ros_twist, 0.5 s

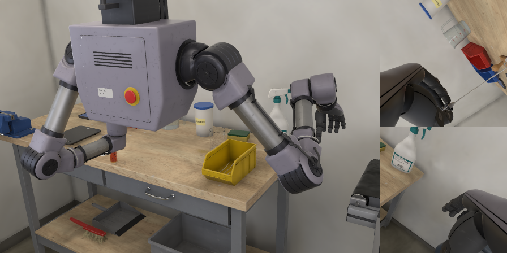R 487 -386 210, 0 0 -100, 100 0 0, 96, tips 15 -12 123, 26 105 124, 5 106 125, -16 106 122, -40 102 103. L 327 434 245, 20 98 3, -98 20 -3, 11, tips 15 -35 124, 22 -62 126, 5 -61 125, -12 -56 122, -30 -56 109. Base. Camera -822 -680 718, 80 50 -34, 52 -85 -4

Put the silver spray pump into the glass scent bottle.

right_twist: {linear: {x: 0.000, y: 0.000, z: 0.000}, angular: {x: 0.00, y: 0.00, z: 0.00}}
right_gripper: {position: 0.096}
right_thumb: {thumb_x: 0.000, thumb_y: 0.000, thumb_z: 0.000}
right_index: {index_x: 0.000, index_y: 0.000, index_z: 0.000}
right_middle: {middle_x: 0.000, middle_y: 0.000, middle_z: 0.000}
right_ring: {ring_x: 0.000, ring_y: 0.000, ring_z: 0.000}
right_little: {little_x: 0.000, little_y: 0.000, little_z: 0.000}
left_twist: {linear: {x: 0.000, y: 0.000, z: -0.098}, angular: {x: 0.00, y: 0.05, z: 0.00}}
left_gripper: {position: 0.000}
left_thumb: {thumb_x: 0.002, thumb_y: 0.003, thumb_z: 0.001}
left_index: {index_x: 0.000, index_y: 0.003, index_z: -0.002}
left_middle: {middle_x: 0.000, middle_y: 0.000, middle_z: 0.002}
left_ring: {ring_x: 0.000, ring_y: 0.000, ring_z: 0.000}
left_little: {little_x: 0.000, little_y: 0.000, little_z: 0.000}
cmd_vel: {linear: {x: 0.000, y: 0.000}, angular: {z: 0.000}}
